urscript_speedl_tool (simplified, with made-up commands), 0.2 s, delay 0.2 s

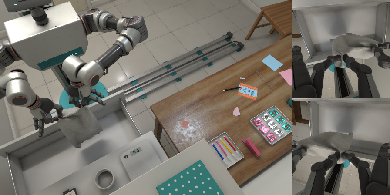R -402 865 379, 22 97 2, -74 19 -65, 0, tips 0 -10 145, 23 100 132, 0 7 145, -23 99 132. L -296 853 439, -13 98 -18, -95 -17 -28, 1, tips 0 11 145, 23 -99 132, 0 -7 144, -23 -99 132. Base. Camera 1857, 1 87 49, 100 -1 0

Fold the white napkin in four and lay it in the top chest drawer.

right: speedl(in_tool([-0.069, 0.003, 0.027, 0.32, -0.01, 0.30]), a=5)
right: rq_move(255)
right: set_thumb([0.000, 0.000, 0.000])
right: set_index([0.000, 0.000, 0.000])
right: set_middle([0.000, 0.000, 0.000])
right: set_ring([0.000, 0.000, 0.000])
left: speedl(in_tool([-0.063, 0.004, 0.029, 0.00, -0.02, -0.01]), a=5)
left: rq_move(255)
left: set_thumb([0.000, 0.000, 0.000])
left: set_index([0.000, 0.000, 0.000])
left: set_middle([0.000, 0.000, 0.000])
left: set_ring([0.000, 0.000, 0.000])
set_base([0.000, 0.000, 0.00])
